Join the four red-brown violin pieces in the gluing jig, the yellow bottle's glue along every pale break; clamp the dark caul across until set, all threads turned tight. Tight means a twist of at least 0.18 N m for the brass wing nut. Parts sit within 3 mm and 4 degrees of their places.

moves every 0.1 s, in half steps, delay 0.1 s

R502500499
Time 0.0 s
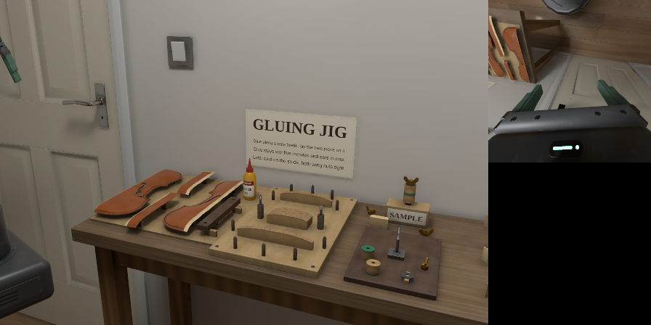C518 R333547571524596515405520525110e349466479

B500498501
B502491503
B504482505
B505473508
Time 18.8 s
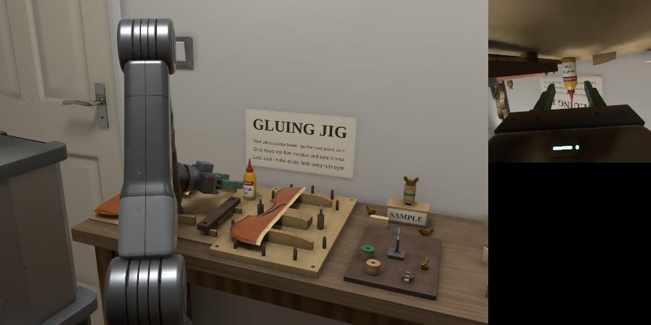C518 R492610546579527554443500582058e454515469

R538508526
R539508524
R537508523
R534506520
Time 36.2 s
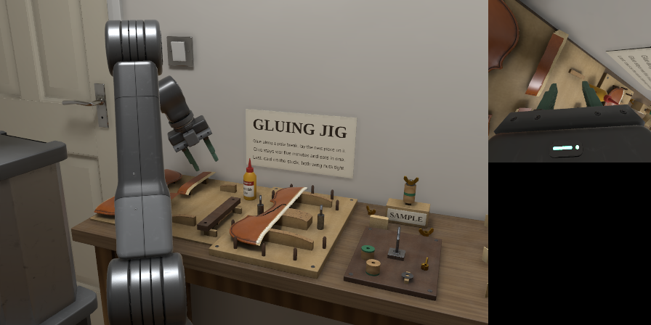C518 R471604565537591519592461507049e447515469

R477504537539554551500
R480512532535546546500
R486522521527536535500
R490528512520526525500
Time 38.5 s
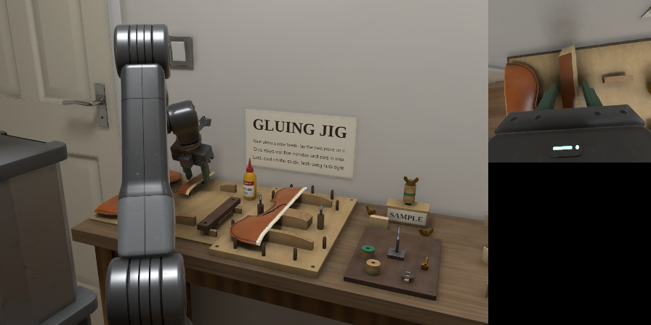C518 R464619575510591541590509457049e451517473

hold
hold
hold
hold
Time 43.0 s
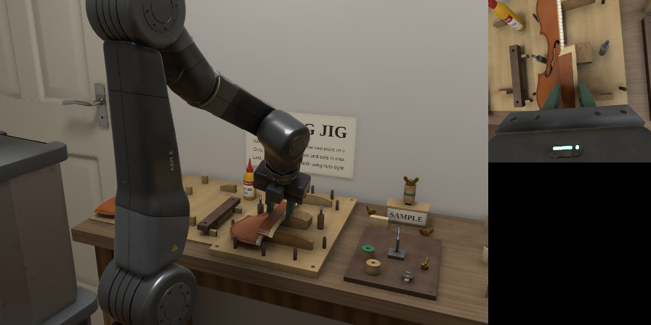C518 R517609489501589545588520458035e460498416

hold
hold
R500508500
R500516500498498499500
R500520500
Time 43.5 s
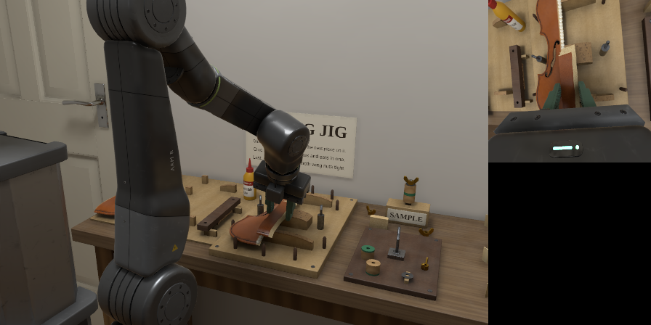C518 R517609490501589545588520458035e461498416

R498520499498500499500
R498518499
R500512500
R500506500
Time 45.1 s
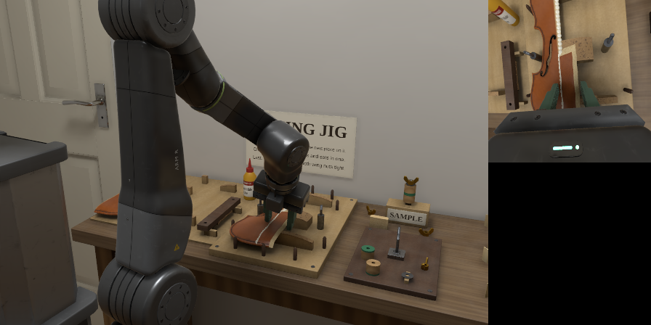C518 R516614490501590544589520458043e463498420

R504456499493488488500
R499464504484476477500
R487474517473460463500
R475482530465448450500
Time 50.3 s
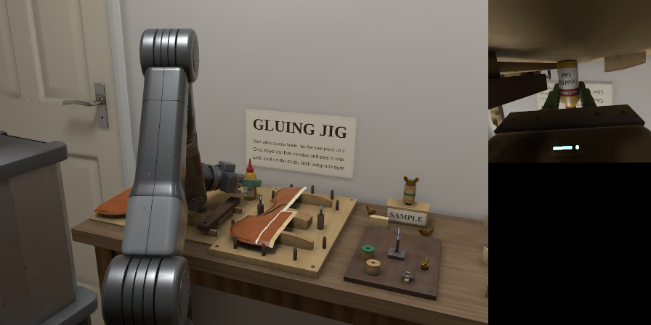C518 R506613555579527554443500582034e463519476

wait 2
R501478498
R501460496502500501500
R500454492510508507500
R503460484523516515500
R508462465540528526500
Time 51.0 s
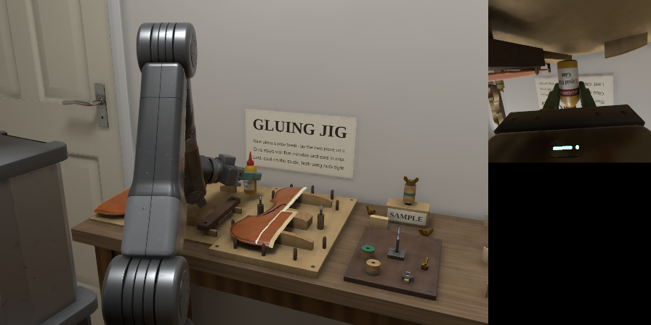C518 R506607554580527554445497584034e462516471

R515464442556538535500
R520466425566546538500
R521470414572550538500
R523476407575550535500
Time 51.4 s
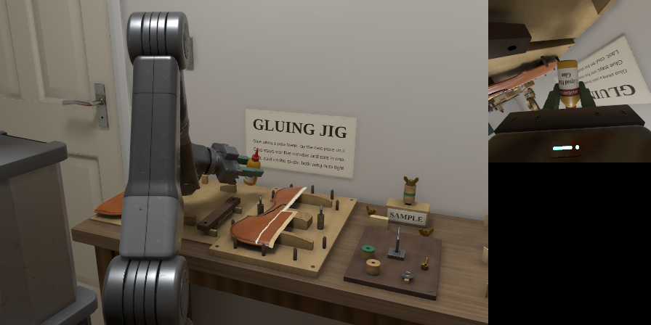C518 R509599541587529541479447582034e459510461

R522480402578552533500
R523482400579554529500
R523484399578554525500
R524488397579554521500
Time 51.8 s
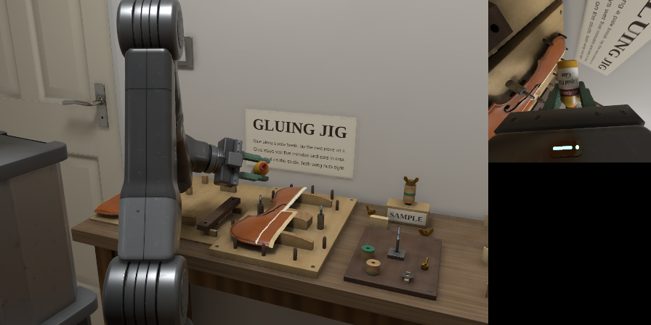C518 R513595524592530526516413546034e458506453

R524490397580556517500
R524494397580556513500
R522496396578558510500
R522500398579558507500
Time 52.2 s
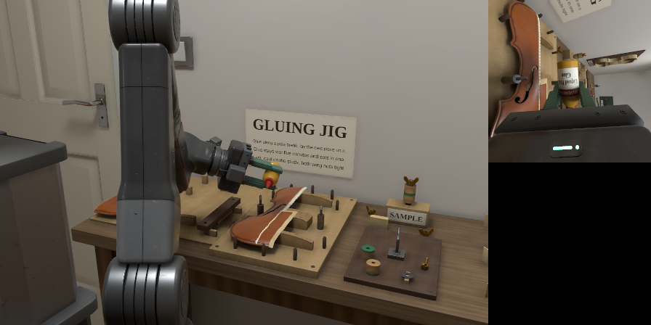C518 R518593502594533507533408480034e458503443

R521502400579558500500
R520506404578558496500
R518510411574556495500
R514514425565550492500
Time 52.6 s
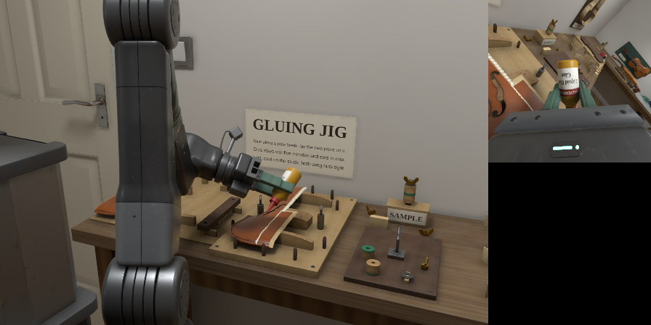C518 R522594481593536487513438423034e459501435

R511518441555546491500
R507522460545538490500
R503526476534528491500
R501526488518516495500
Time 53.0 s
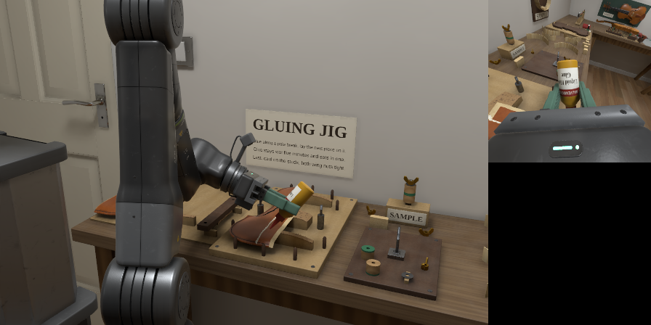C518 R524597468588538472480476405034e460501435

R501522496
R500512500
hold
hold
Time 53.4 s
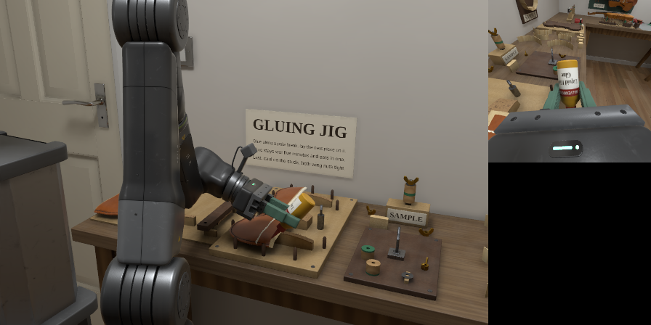C518 R525602466587539469473484405034e461502440

hold
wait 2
R501508498
R502516499502498501500
R502518499
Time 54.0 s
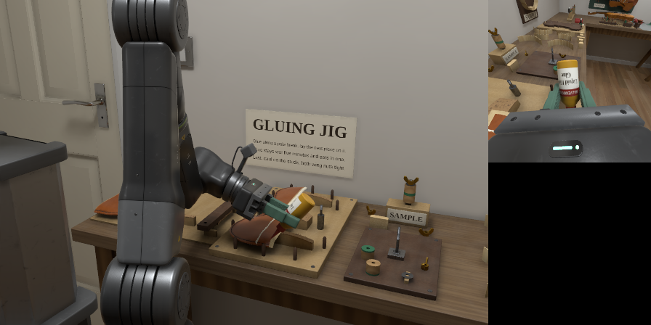C518 R525603466587539469474484405034e462502441

R502514499
R505504506
R507494512
R508490517
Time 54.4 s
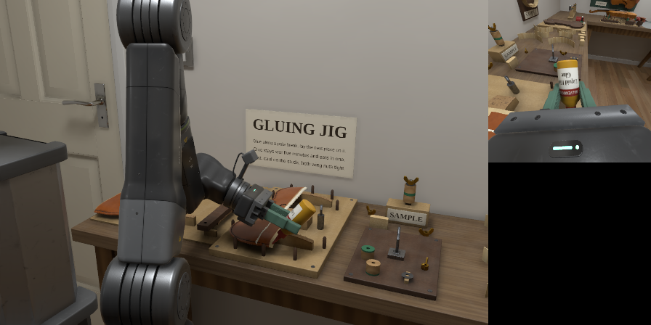C518 R525605467587539470474484405034e462503443

R509492519
R509494519
R509494519
R510496522
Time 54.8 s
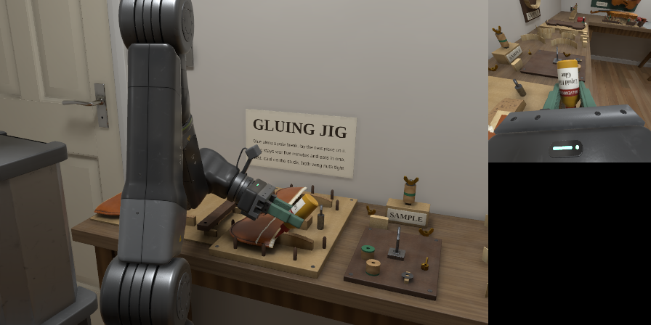C518 R527604471587539470474484405034e463503444

R512498524
R514500531
R517500534
R518498539
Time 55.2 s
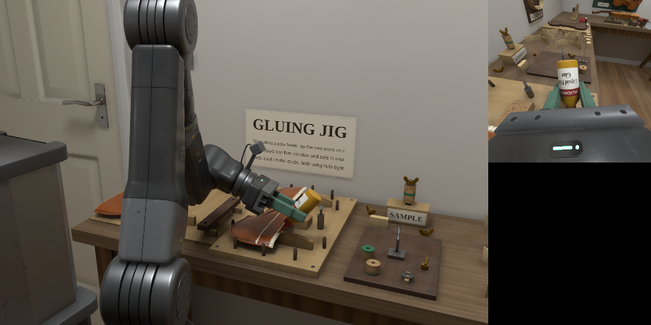C518 R530604476587539470474484405034e464504447

R517498541
R517498541
R520498539
R520500539
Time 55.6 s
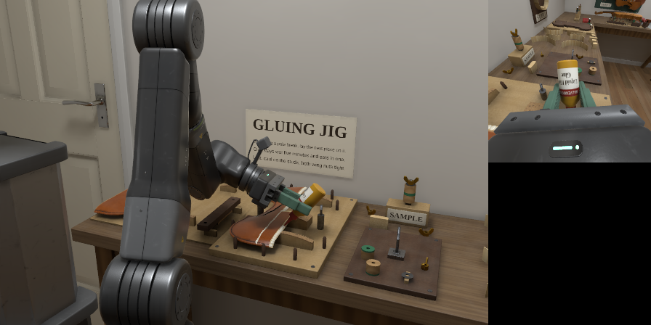C518 R534603485587539470474484405034e466507453

R518500539
R517498541
R517498541
R518498539
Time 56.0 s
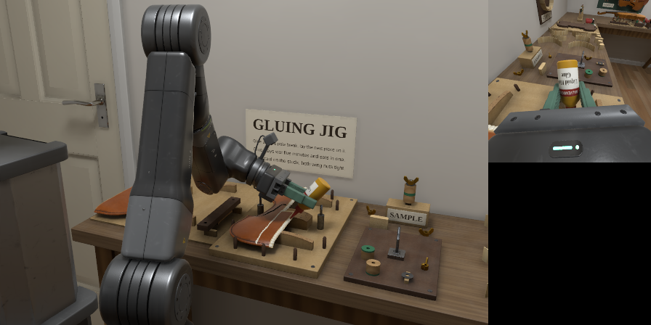C518 R538603494587539470474484405034e469509458

R517498534
R509498528
R500498521
R492496512
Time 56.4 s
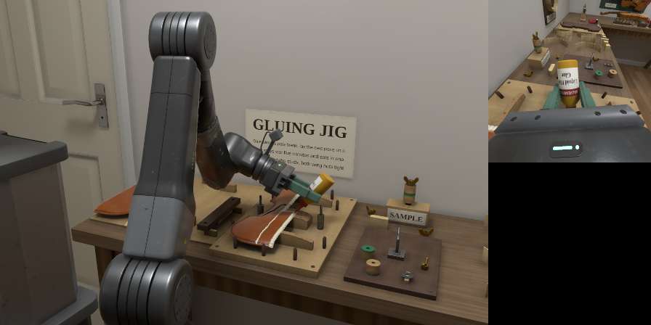C518 R541604501587539470474484405034e470512463

R486496506
R482498503
R480498503
R483498501
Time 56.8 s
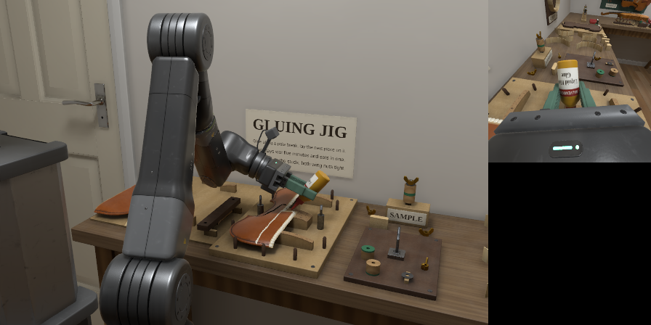C518 R539603504587539470474484405034e469513464

R485498500
hold
R496498499
R501490498
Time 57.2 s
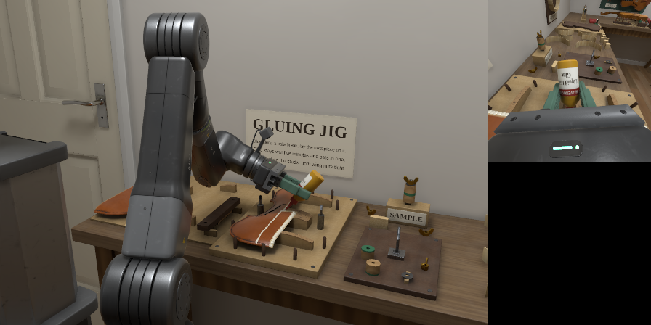C518 R536603504587539470474484405034e468512464

R501482498
R501486498
hold
hold
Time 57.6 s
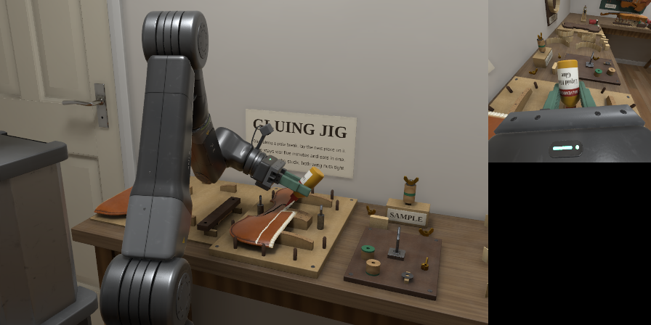C518 R536601504587539470474484405034e467512463

R498484499494496500500
R497470503485488502500
R492466512469474506500
R487470523450462508500
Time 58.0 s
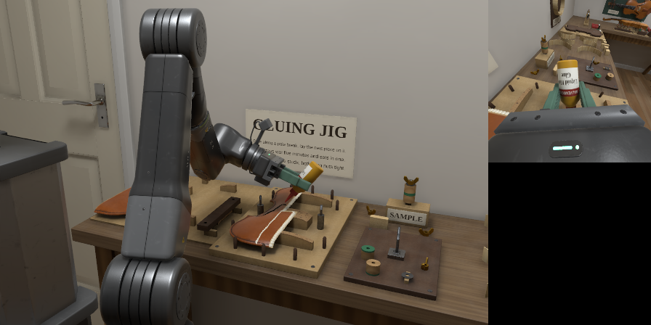C518 R536597505588538473481476405034e467511461

R479476537433452508500
R474482547426446505500
R470488552422444502500
R468492553419444499500
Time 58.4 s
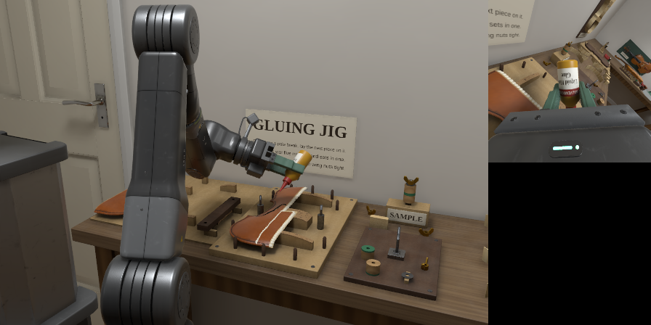C518 R531593514594533488514433427034e464509459

R465498554418444497500
R465502556419446493500
R465504556418448488500
R467506557419448485500
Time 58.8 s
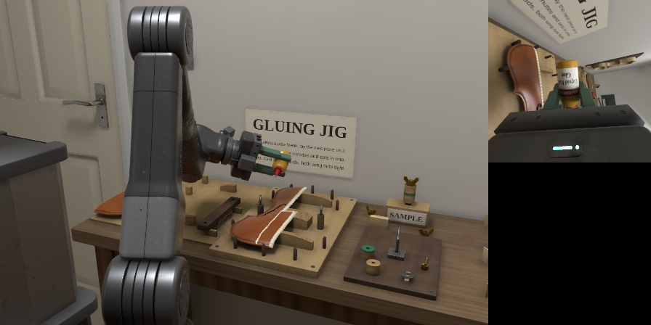C518 R523593528595528510529404497034e461510461

R465508556420448483500
R465510554419450478500
R466514553420450474500
R466518553421450471500
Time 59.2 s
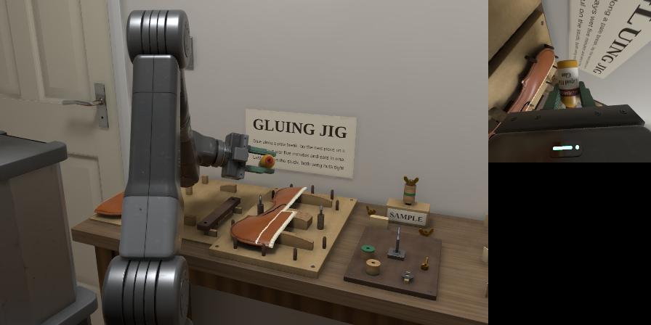C518 R516595539593526527509416553034e460511463

R466520551422450469500
R467524549424452467500
R471526542432456468500
R475526534443460469500
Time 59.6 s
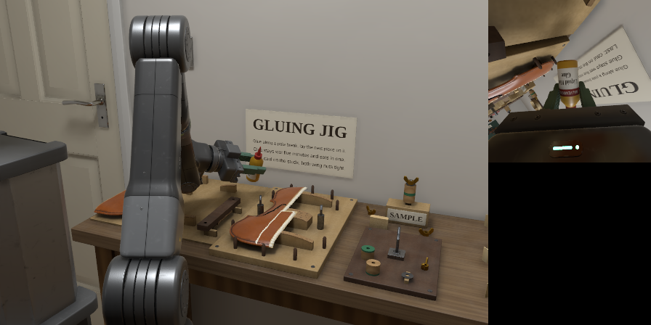C518 R508601551585526546464466587034e460514468

R483528522452466471500
R490530514463474477500
R496532507477484487500
R498534501491492495500
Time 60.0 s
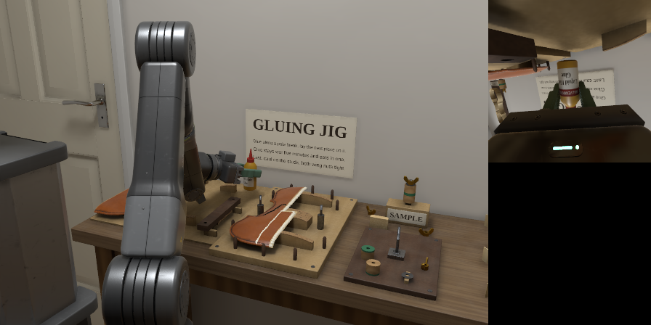C518 R506607555580527554445497583034e462516471

R499530498
R501522496500500500500
R501512498
R501502498500500500522
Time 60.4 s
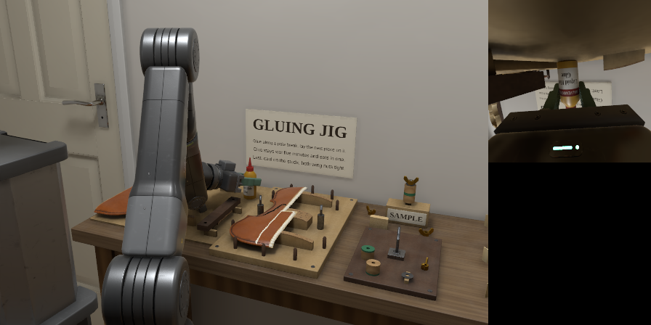C518 R506613555579527555443500582034e463519475

hold
hold
hold
hold
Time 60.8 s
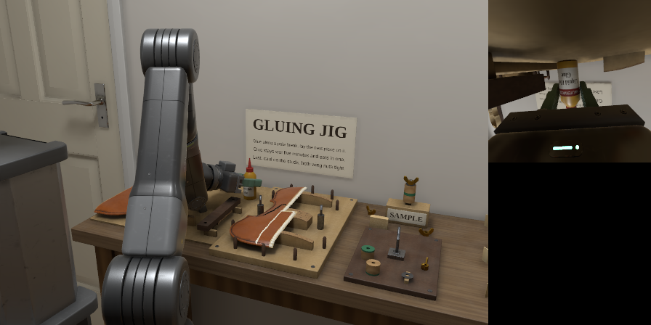C518 R506613555579527555443500582056e463519476

hold
hold
hold
R501498498500500500473
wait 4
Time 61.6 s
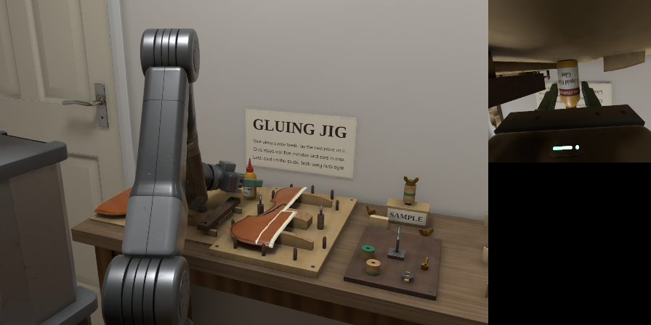C518 R506613555579527555443500582036e463519476

hold
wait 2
R501480498
R501462496502502501500
R502454492512508508500
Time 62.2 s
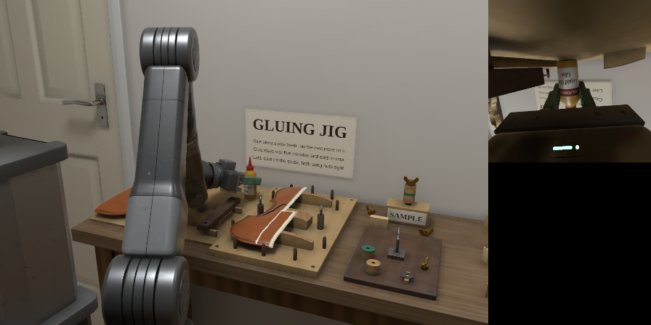C518 R506609555579527555443499582034e462517473

R505458489523516515500
R514460479541528523500
R522460467556538531500
R532462455567544534500
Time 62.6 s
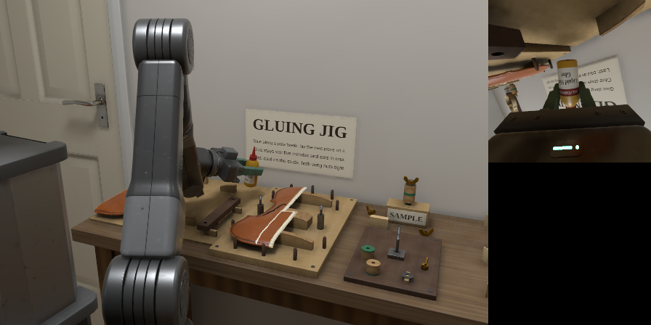C518 R508602552583526549458474587034e461515469

R536466448575548535500
R540472443578550533500
R540476441578550531500
R542480441579550527500
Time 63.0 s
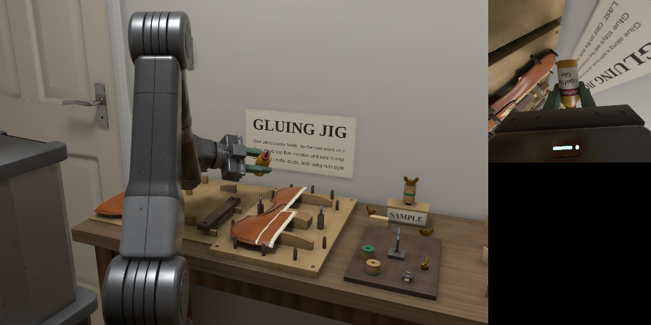C518 R516595541591526532499424565034e461512464

R540482441581550524500
R540484441582552520500
R541486439580552517500
R541490439582552513500
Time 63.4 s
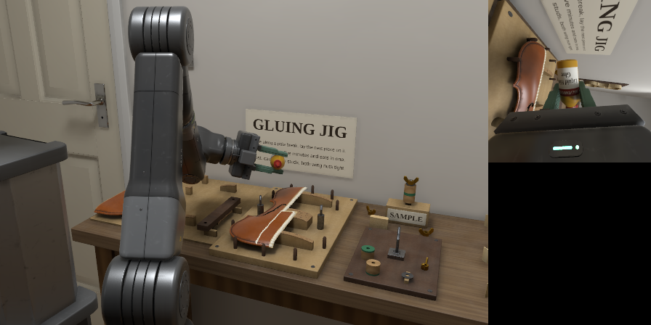C518 R524592529595528513527404506034e462510460

R539492438583552510500
R538496440582554505500
R538498442580554503500
R535504444579554500500
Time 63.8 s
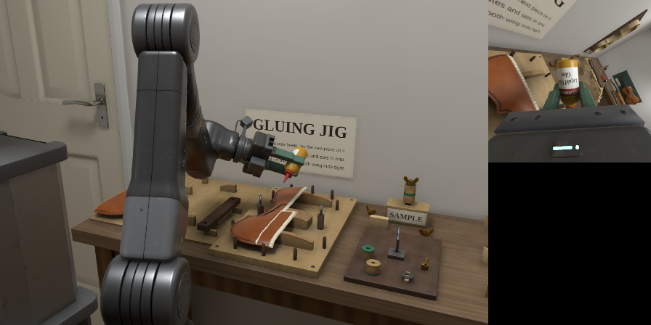C518 R534591515594532491519427434034e465509457

R532508447576554497500
R526512455566548494500
R521516464556542494500
R514520475546536493500
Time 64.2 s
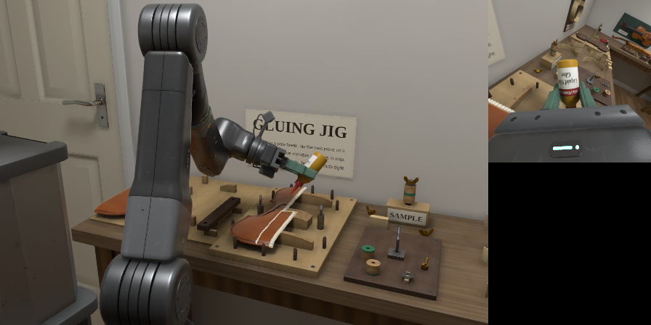C518 R540594505589537475487468406034e468509458

R506524485535528494500
R500524492518514497500
R499520496
R499512498
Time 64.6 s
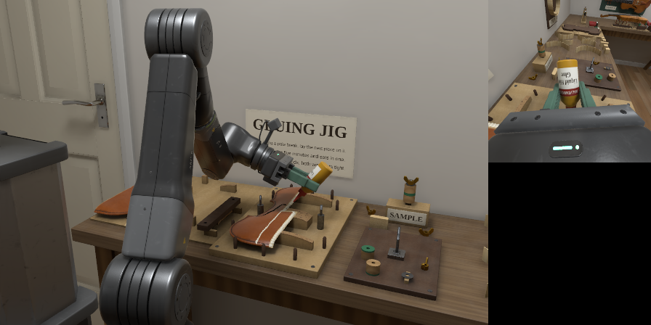C518 R541598503587539470474484405034e469511461

R501504498500500500500
hold
hold
hold
R499508498
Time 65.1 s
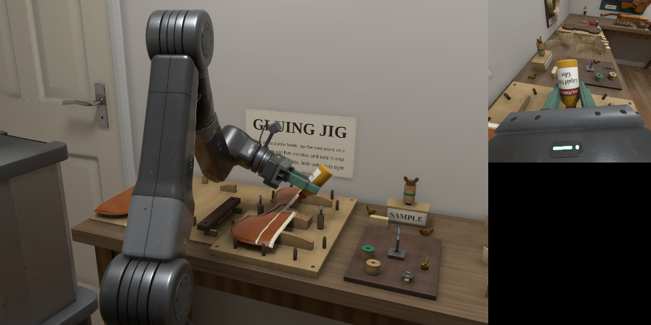C518 R541600503587539470474484405034e469511462

R499516498
R498518499
R498514499
R496508501
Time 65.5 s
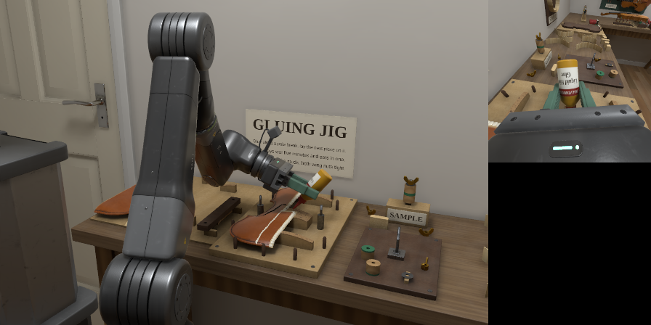C518 R540603503587539470474484405034e470513464

R491502502
R487498500
R485498500
R487498500
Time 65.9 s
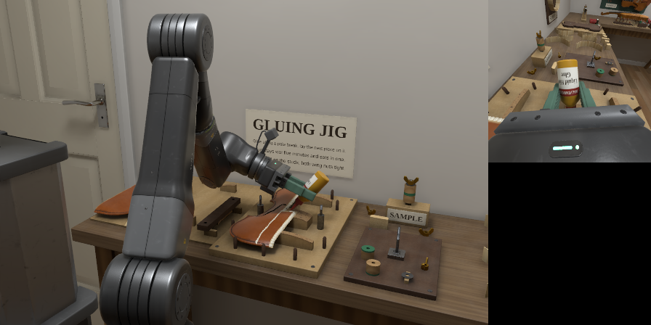C518 R538604504587539470474484405034e469513465

R492498500
R496498499
R498496499
R499490498
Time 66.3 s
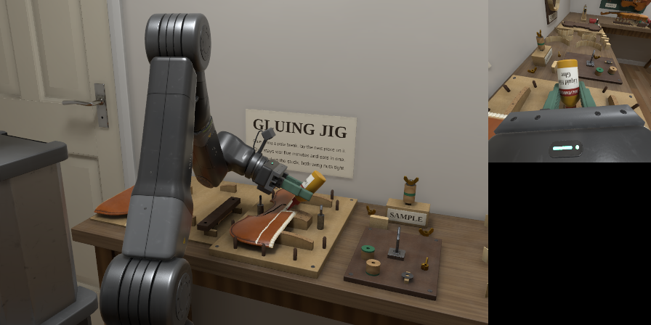C518 R537604504587539470474484405034e468513465

R499484498
R499486498
hold
hold
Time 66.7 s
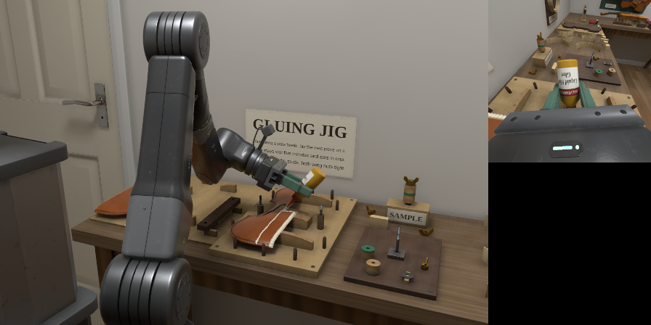C518 R537601504587539470474484405034e468512463

R501498498
R501496498
R500484500494496500500
R497472503485488502500
R492466512469474506500
R487470523450462508500
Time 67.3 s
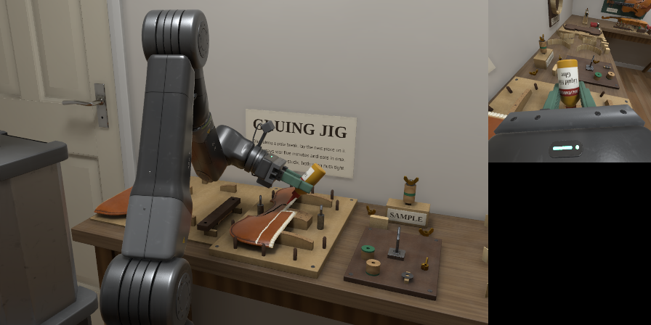C518 R537598505588538471478479405034e467511461

R479476537435452508500
R471482548426446505500
R468488553420444502500
R468492553419444499500
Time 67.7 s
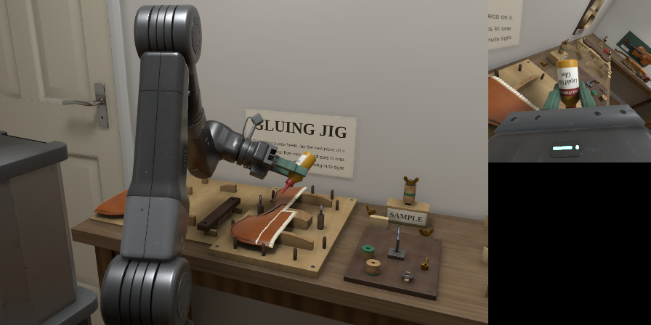C518 R533593513593534486510438422034e464509459

R465498554420446497500
R465500556419446493500
R464504558418446488500
R465506556418448487500
